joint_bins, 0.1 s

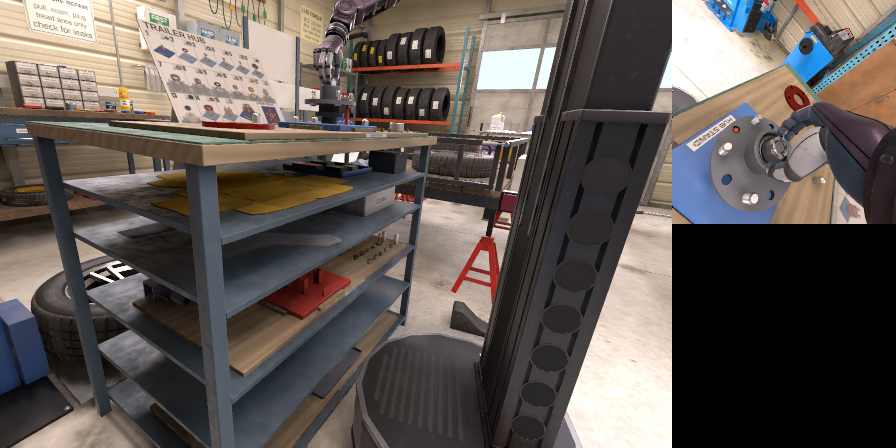R joints 87 56 -119 99 121 -36 -65, 438 -170 1000, -1 -1 -100, 12 99 -1, 40, tips 12 13 104, 20 65 105, 5 66 105, -8 33 56, -18 33 50. Torso joints 827. Base. Camera 131 707 891, 28 -91 -30, -95 -31 5

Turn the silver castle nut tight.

124 117 135 112 130 97 94 96 128 128 128 128 128 128 128 128 128 128 128 128 128 128 128 127 128 128 128
